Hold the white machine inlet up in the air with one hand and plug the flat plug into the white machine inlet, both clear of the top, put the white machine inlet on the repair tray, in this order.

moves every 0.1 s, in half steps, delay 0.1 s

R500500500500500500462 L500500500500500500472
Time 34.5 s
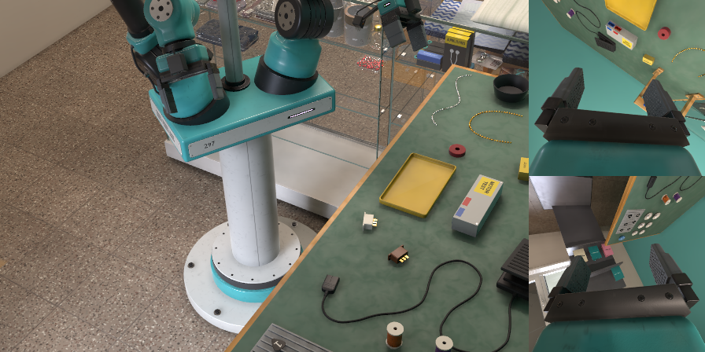C541 R452718561522576439595469496094 L569730624521563425562551560094

R504504495502500501500 L499502493498508490500
R514512488506502501500 L498504480494520473500
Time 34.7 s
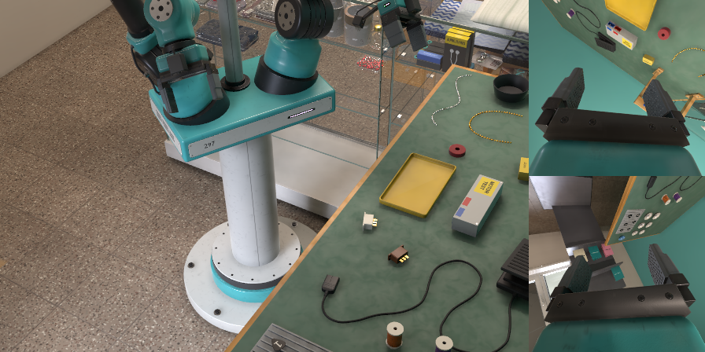C541 R452718561522576439595469496085 L569730624521562425562550560089

R522520479511504500500 L495508465489532460500
R526522474513504501500 L492512457486542451500
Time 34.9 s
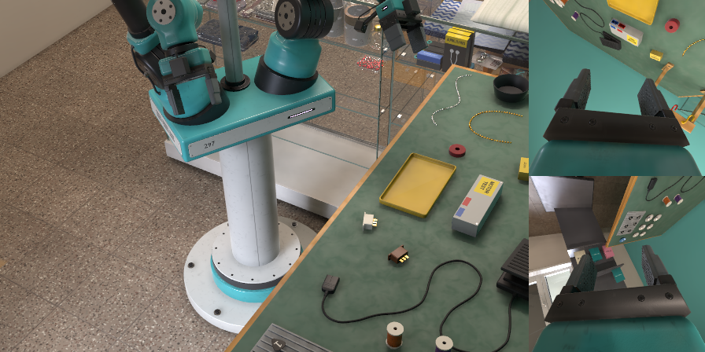C541 R454719559521578441595470494067 L568730621522558421574544552071

R530526471514504502500 L489512454485550448500
R533528468514504502500 L486514451482556445500
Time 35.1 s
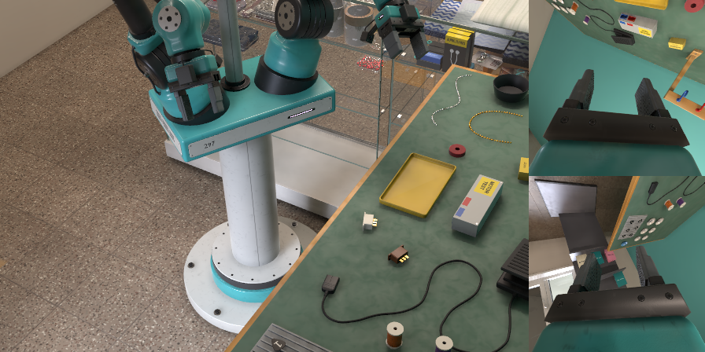C541 R456722556520581445595470491056 L567732616518549415588530536066

R535530465516504503500 L484516445480562444500
R536532465518504503500 L482516445479566443500
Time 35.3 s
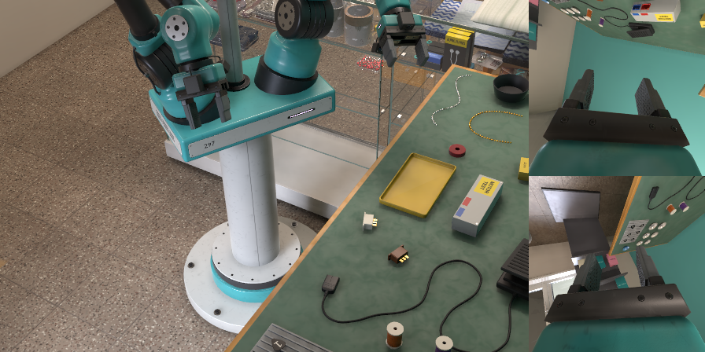C541 R460725552519584450595472488056 L566733611507540409598512513066

R537532464516504503500 L481516446479568443500
R538532462516504503500 L481520446477568442500
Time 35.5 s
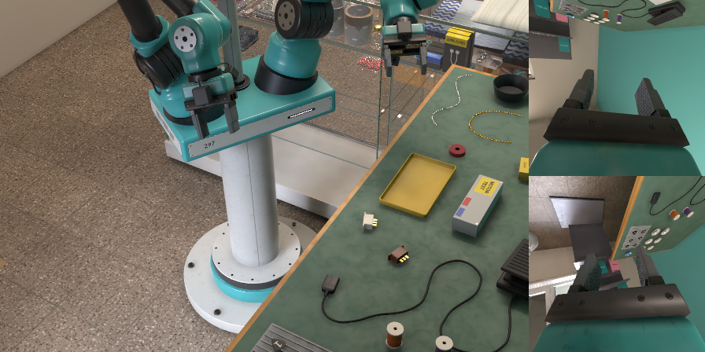C541 R464729548517588455595474485056 L564735605491533406599491488066

R537534464518506503500 L481520448476570444500
R539534464519506502500 L480520450475568446500
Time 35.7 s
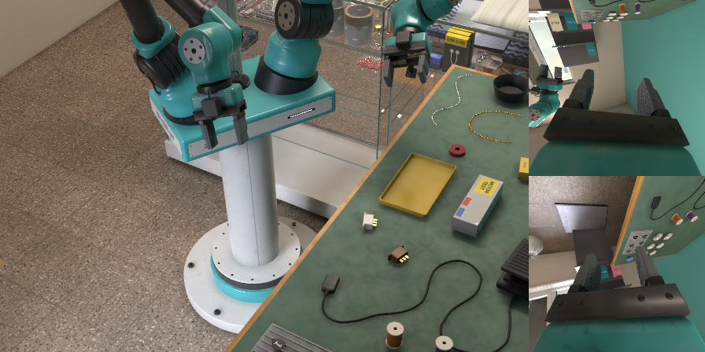C541 R468732544515591461595476481056 L562737599473528408588468465066

R539532464517504501500 L481520453475568446500
R538532462516504503500 L481522453473568445500
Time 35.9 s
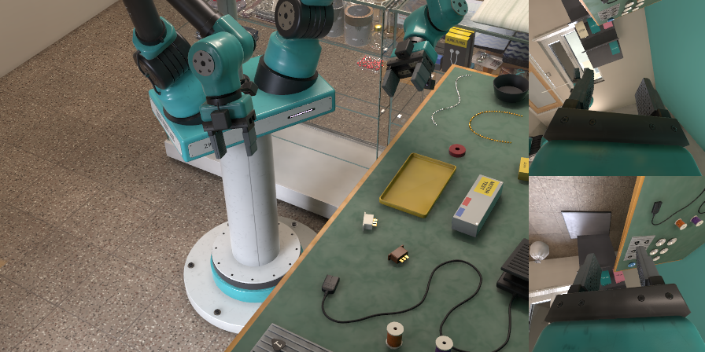C541 R473736540514593467595478478056 L559739594455527415567447448066

R537530464518506503500 L483520454471568446500
R540532463519506502500 L484522452469568445500
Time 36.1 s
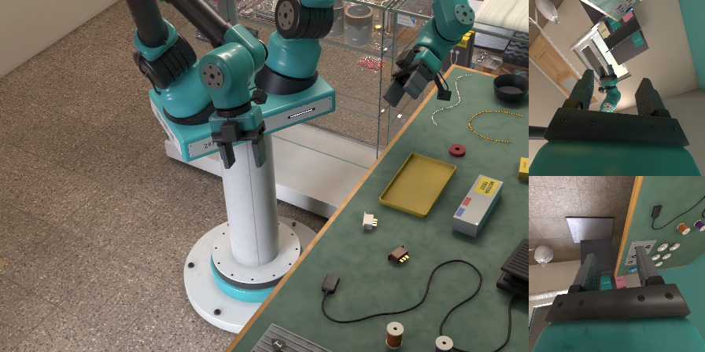C541 R477739536512595473595480475056 L558741589440529425540430441066

R539532464517504501500 L483524454466568447500
R537532464516504503500 L483524454466568447500
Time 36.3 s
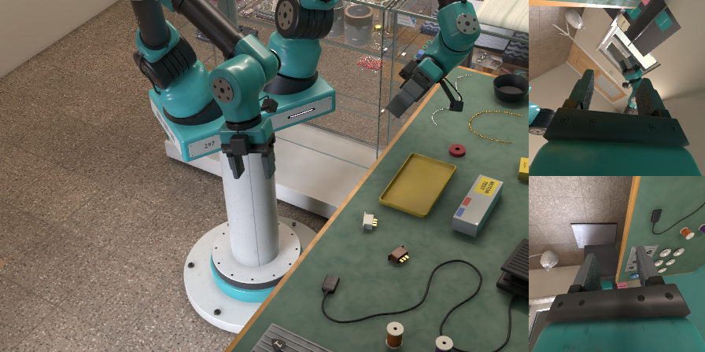C541 R481743532511597479594483471056 L556744584429534439509418444066

R537532464518504503500 L485526453465568448500
R539532464519504502500 L486526451460570451500
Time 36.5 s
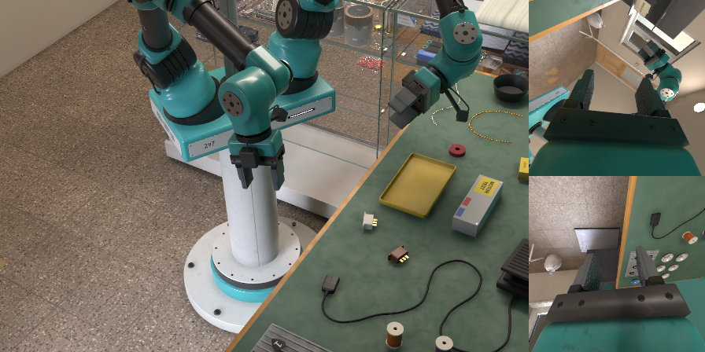C541 R485746528510598486594486469056 L554746579422542453478412457066

R539532464519506502500 L489528450459570452500
R539532464516506503500 L490528448457572453500
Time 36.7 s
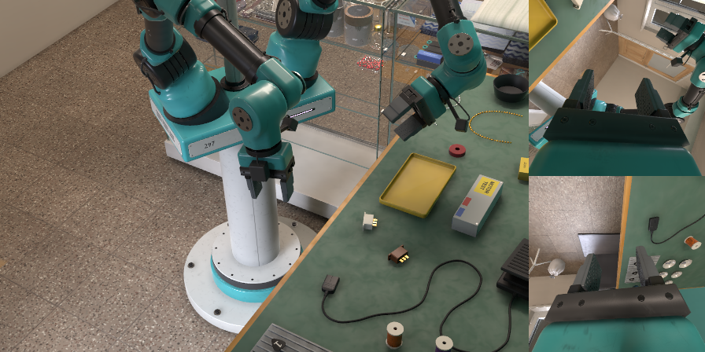C541 R490750525509599493593489466056 L553749573420551468454414480066

R538532462516504503500 L489528445455574457500
R538532462518504503500 L487528443454576461500
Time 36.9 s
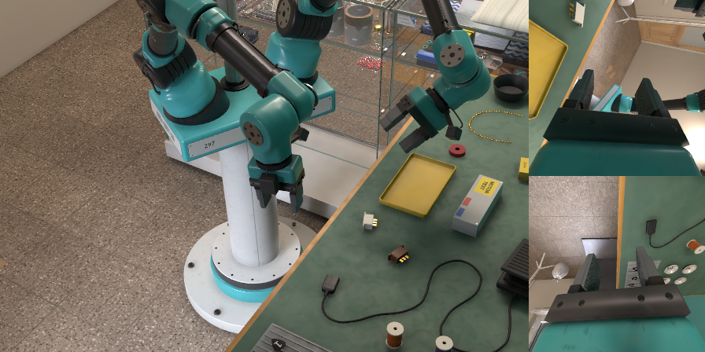C541 R494753521508600499593492464056 L552752567422560481438422509066

R537534464517506501500 L488528441451576466500
R537538464515504500500 L490530437448580469500
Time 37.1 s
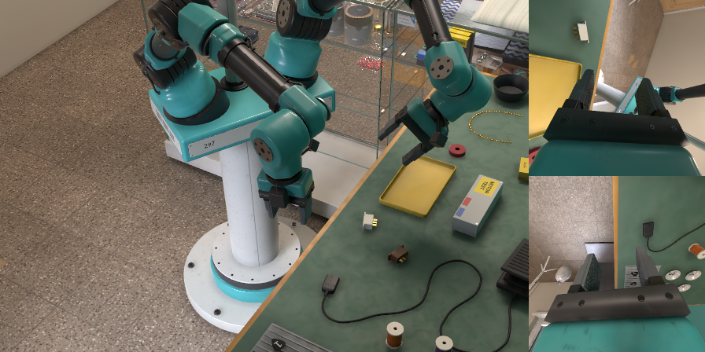C541 R498757517507600506592496462056 L551755561427568492435436541066

R534540467513504501500 L489532439446582473500
R529546467508502501500 L487542444446586479500
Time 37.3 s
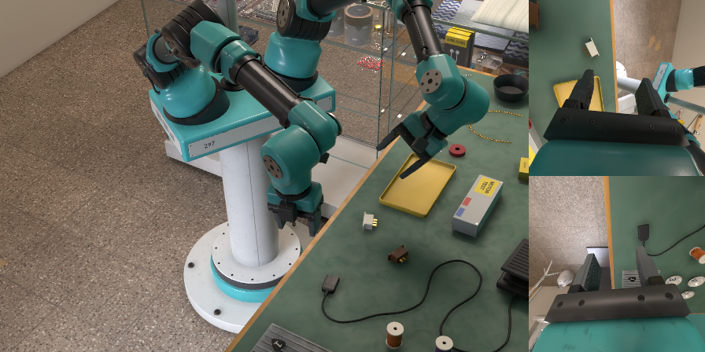C541 R502761513507599511592498460056 L550758554434575499447453570066

R524548469504502502500 L485552453447588486500
R518546473 L485554468455580494500
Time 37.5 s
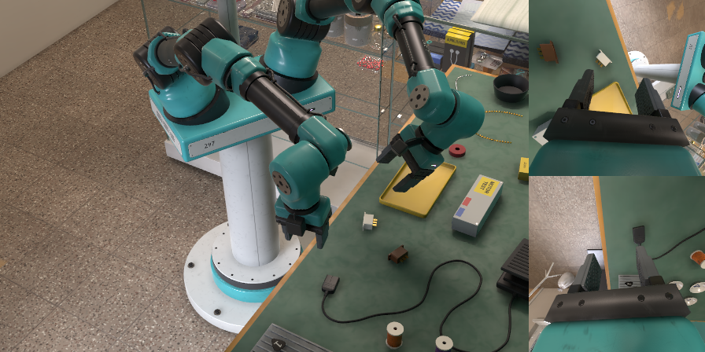C541 R505766509506599514591500459056 L549763548440580505472473592066

R513540479500500500500 L487552484466570499500
R509532484 L490542493473554502500
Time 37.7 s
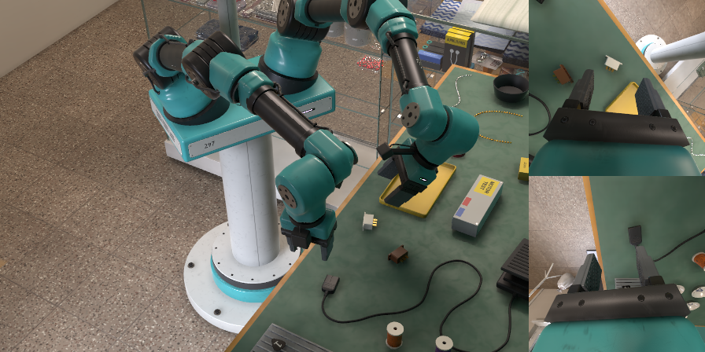C541 R507770506506599514591500459056 L548769546443582510499488599066

R507524490 L493532497481538503500
R504510495500500500500 L498514499488520502500
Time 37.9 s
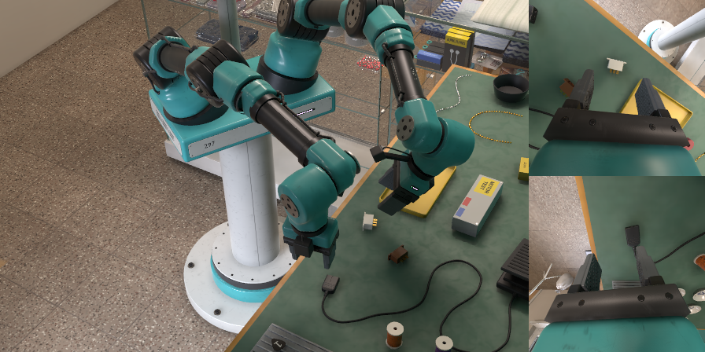C541 R508774505506599514591500459056 L547773545444582513518497598066

R502504496
hold
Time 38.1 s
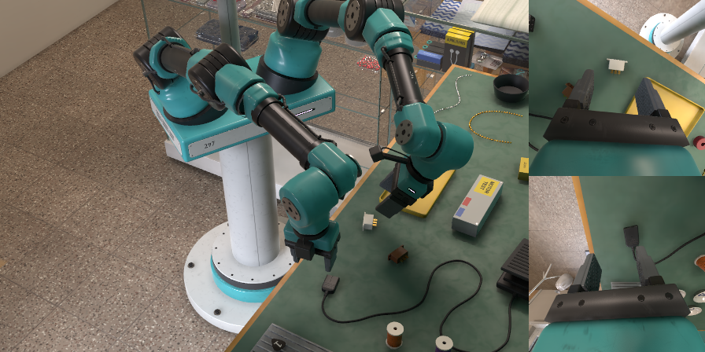C541 R508775504506599514591500459056 L546775545445582514524500597066

L500500500500500500500
hold
R500502500 L498502499
R505516493498498499500 L492516503500498500500
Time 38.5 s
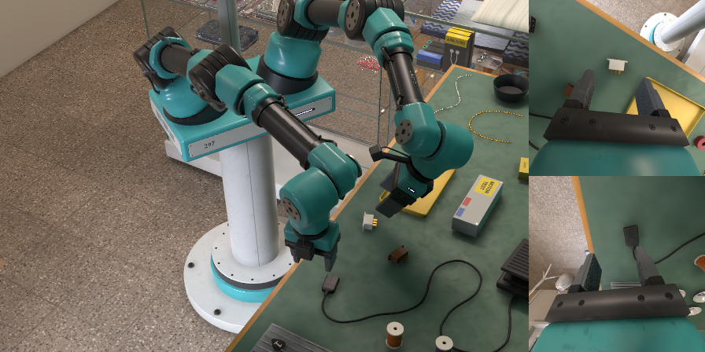C541 R508775504506599514591500459056 L546774545445582514524500597066

R511534483497496497500 L487532505500494500500
R517552475497496497500 L482546507500492500500
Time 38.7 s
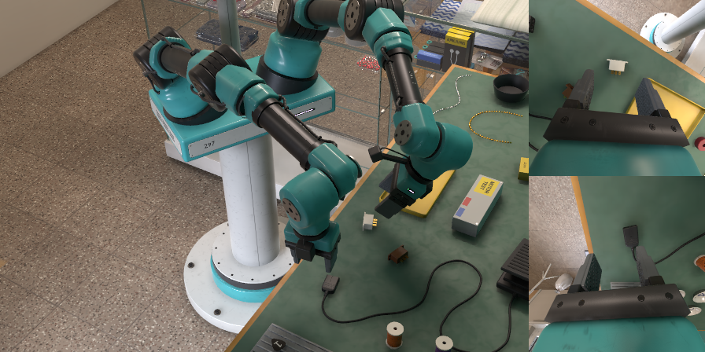C541 R508776504506599514591500460056 L546776545445582513524500597066

R518562473497494497500 L479556508500492500500
R516558478 L482552507500494500500
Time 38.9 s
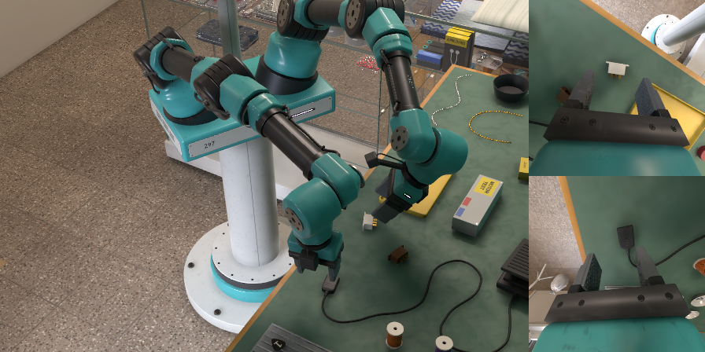C541 R510781501507599513592498461056 L544781546444582512521500598066

R510546487498498499500 L488540503
R505532493 L493528501
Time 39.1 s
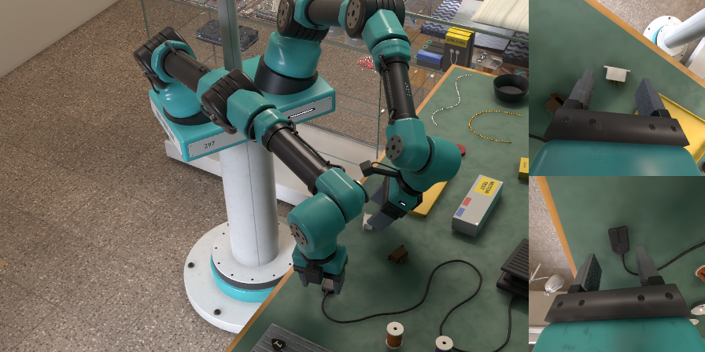C541 R512788499508599512593497463056 L541787547444582510518500598066

R502520496 L497518501
R503514499 L500510500
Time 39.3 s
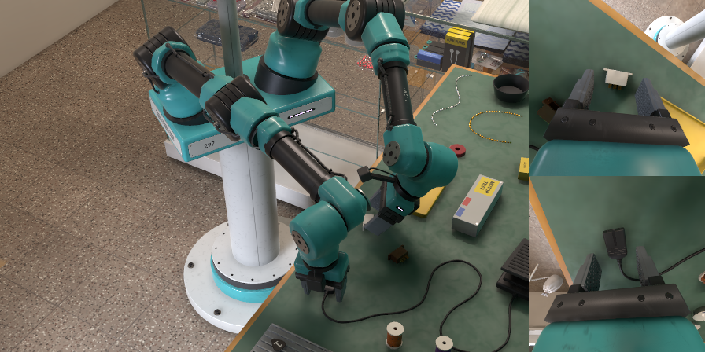C541 R513792498508599512593497463056 L541790547444582510518500598066

R503508499 L498506499
L498504499
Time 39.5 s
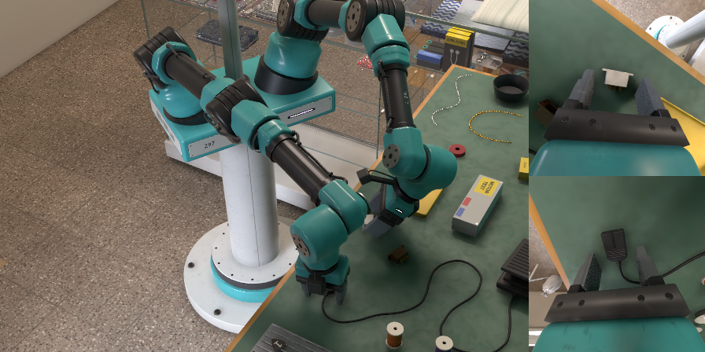C541 R513793498508599512593497463056 L541791547444582510518500598066

hold
hold
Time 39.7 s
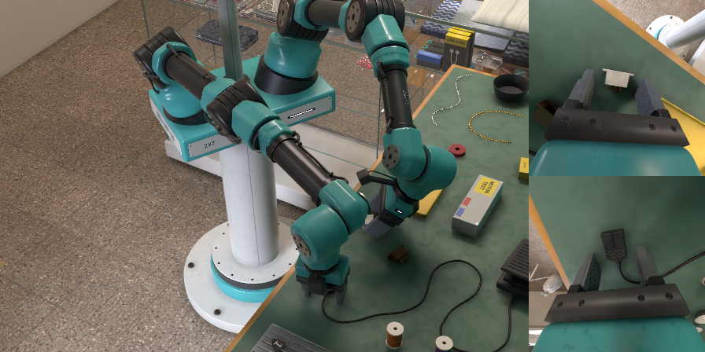C541 R513793498507599512593498463056 L540791547444582510518500598066

R501504498499500497460 L496500500500500500460
R501502498499500497460 L494498499500502500460
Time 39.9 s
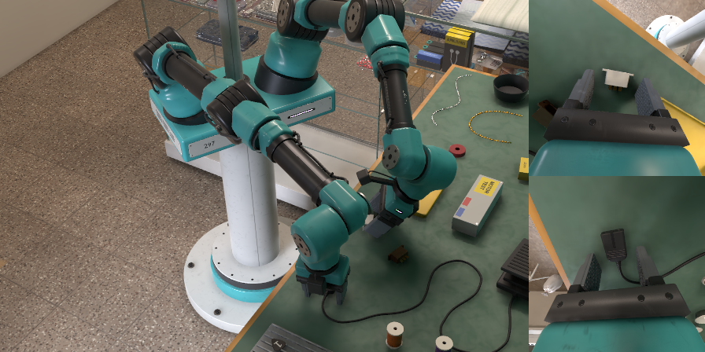C541 R513793498507599512593498463056 L540791547444582510518500598066

R501502498501500498460 L496496500500502500460
R503502499501500498460 L500498500500500500460
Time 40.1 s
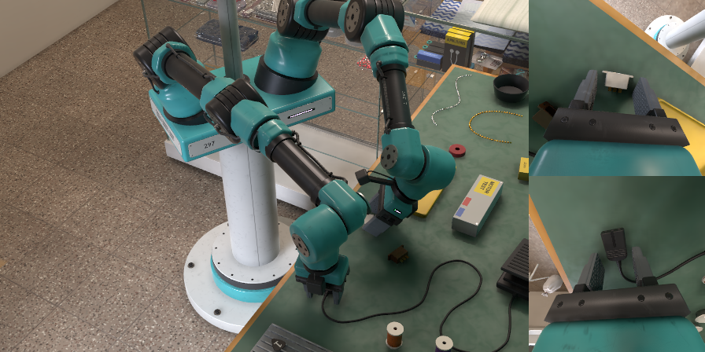C541 R512793497508599511593497463041 L540791547444582511519500598053

L500500500499500502460
L500500500499500502465
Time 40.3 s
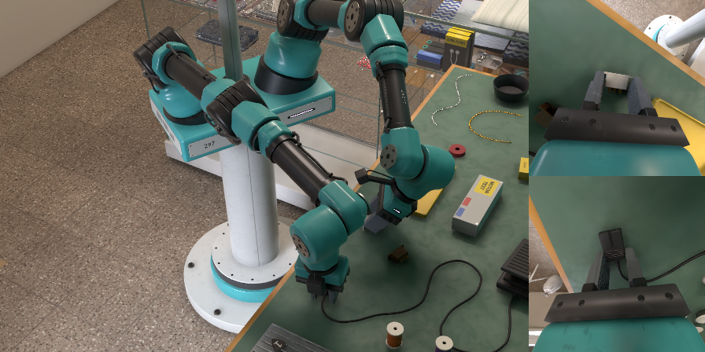C541 R513793497508599512593497463028 L540791547444582511519500598035

hold
R502498501
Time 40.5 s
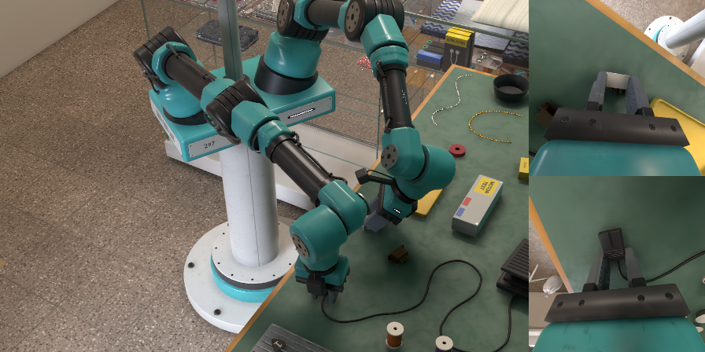C541 R513793497508599512593497463027 L540791547444582511519500598032

R498486506 L500492500
R495470511 L500482500
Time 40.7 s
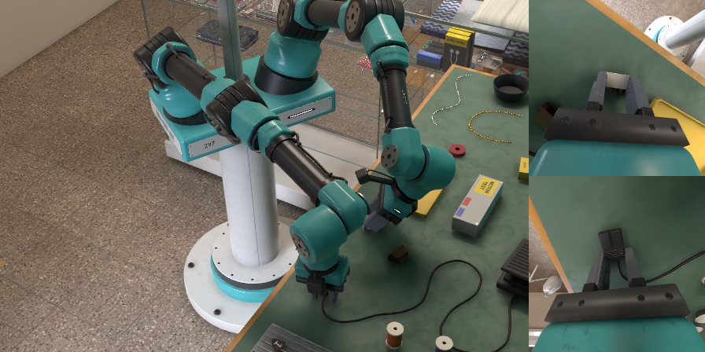C541 R513793498508599512593497463027 L540791547443582511519500598032

R491450520 L498468499
R490440528500504500500 L500462500
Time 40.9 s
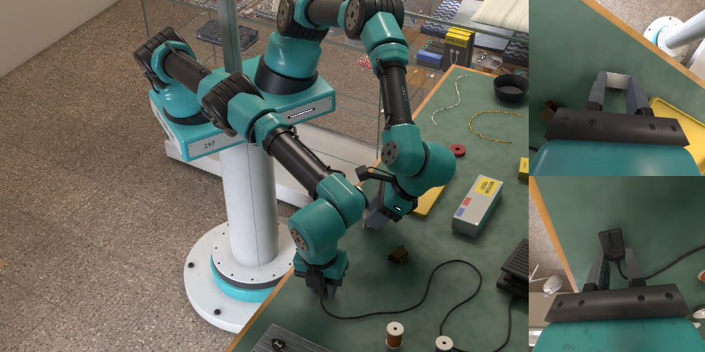C541 R512789499509599512593496463027 L540788547444582511519500598032

R493442543499516497500 L502456501498498499500
R495454557498528495500 L504456502
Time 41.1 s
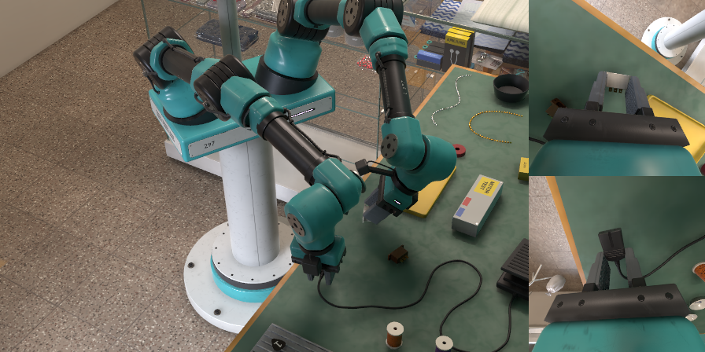C541 R511782503509599511592496460027 L540784547444582510519500598032

R500462567497536492500 L505454504497494497500
R506474579498548490500 L509458510492488494500
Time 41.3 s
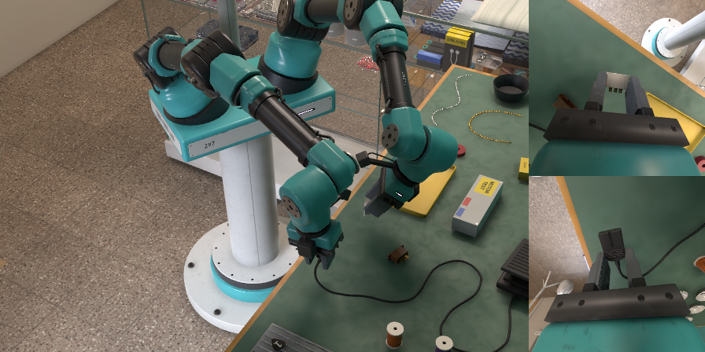C541 R511778509513599509586493450027 L540779547444582509518501598032

R509484586498556488500 L513458514486482492500
R511488596497562486500 L515464515484478491500
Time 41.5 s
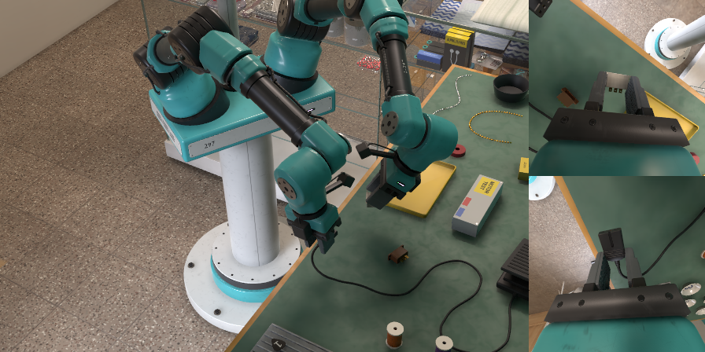C541 R512775518518598505574489434027 L541774549446584503512505599032

R511488598497566486500 L517470516482476490500
R510488593497564488500 L515478515484480491500
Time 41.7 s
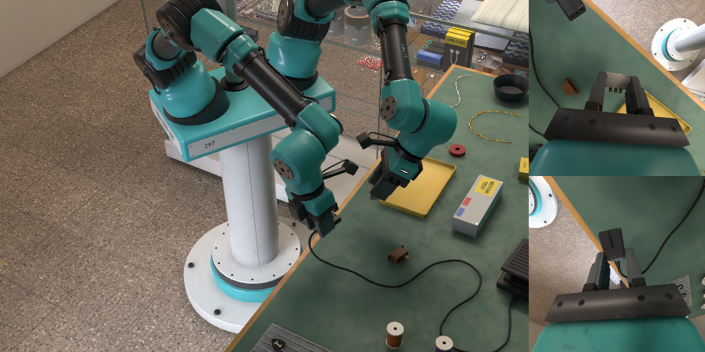C541 R513774529524597498555485418027 L543771550449586493504511599032

R508490584498558488500 L512482512488484493500
R514490573498548490500 L509486508492486494500
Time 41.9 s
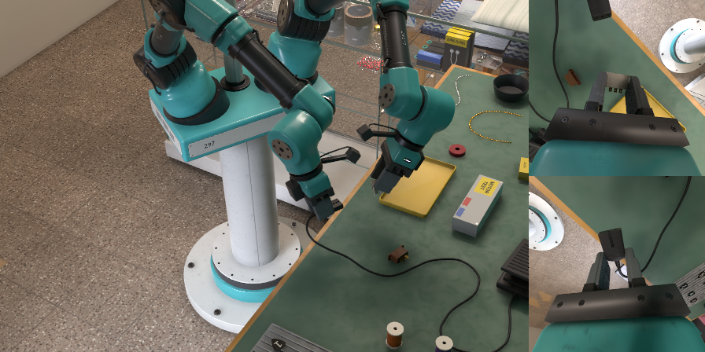C541 R514773539527596491534481408027 L544769552452587484497516599032

R531488561499538493500 L508488508493490495500
R541492541500526496500 L506494507495494496500
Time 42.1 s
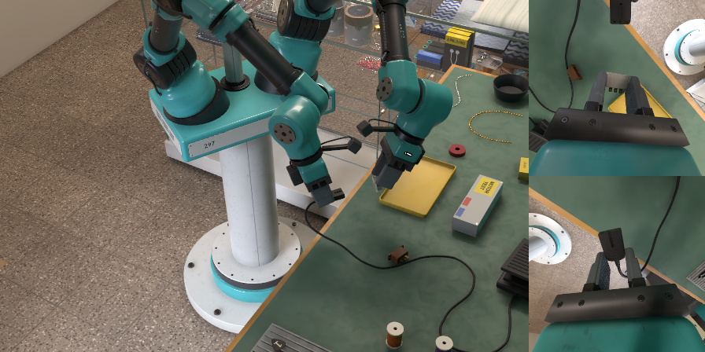C541 R516772546529595485518480404027 L545767553455587479493519598032

R540494519
R528496505 L500498500500498500500
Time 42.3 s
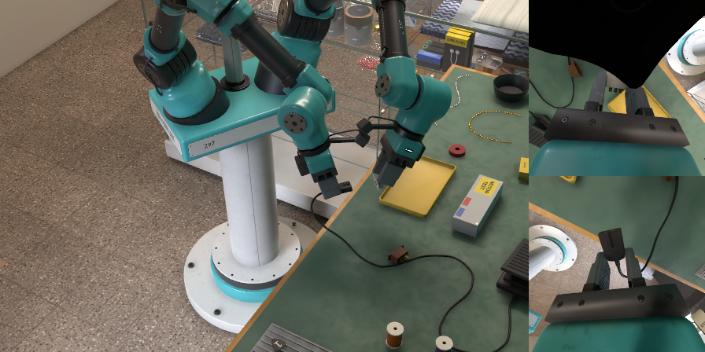C541 R520771550529594483510479403027 L546767553457587477491521597032

R513498499
hold
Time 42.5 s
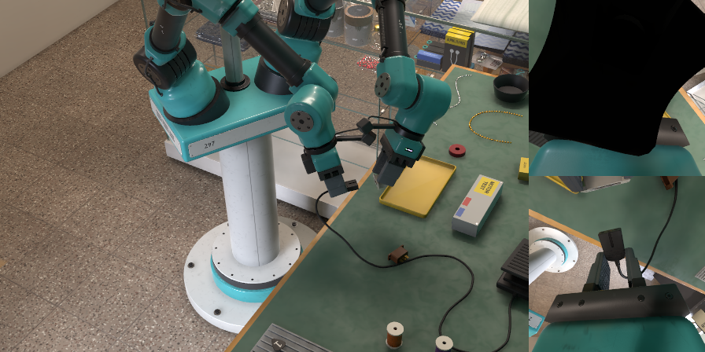C541 R523770550529594483510479403027 L546766553457587477491521597032

R500500500
hold
R509500499
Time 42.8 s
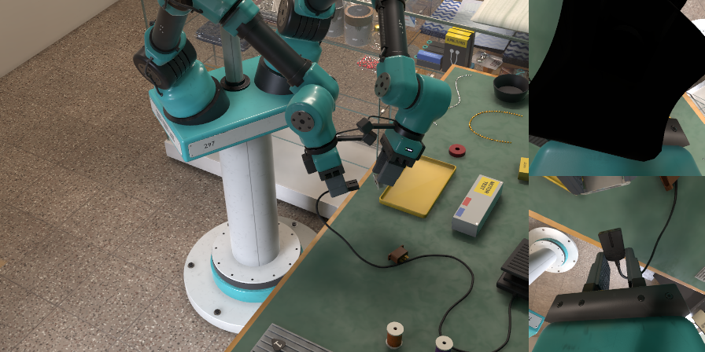C541 R523770550529594483510479403027 L546766553457587477491521597032

R523498497499500497500
R530498495
